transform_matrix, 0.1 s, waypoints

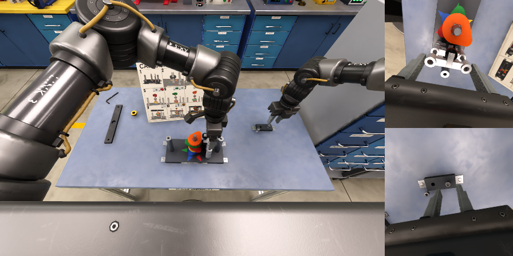R 549 -403 920, 0 0 -100, 9 -100 0, 31. L 413 -71 1015, 0 0 -100, 100 -1 0, 93. Base. Head 0 57. Camera 120 0 1522, 54 0 -84, 0 -100 0
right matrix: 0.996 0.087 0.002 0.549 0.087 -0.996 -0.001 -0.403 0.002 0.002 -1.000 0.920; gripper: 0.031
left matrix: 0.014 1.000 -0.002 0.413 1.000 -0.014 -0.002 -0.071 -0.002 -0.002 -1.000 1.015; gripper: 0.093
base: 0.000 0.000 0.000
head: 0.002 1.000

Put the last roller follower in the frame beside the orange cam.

right matrix: 0.996 0.087 0.002 0.550 0.087 -0.996 -0.001 -0.403 0.002 0.002 -1.000 0.920
left matrix: 0.021 1.000 -0.002 0.413 1.000 -0.021 0.000 -0.071 -0.001 -0.002 -1.000 0.995; gripper: 0.081
base: -0.001 0.000 -0.001
head: 0.003 1.000
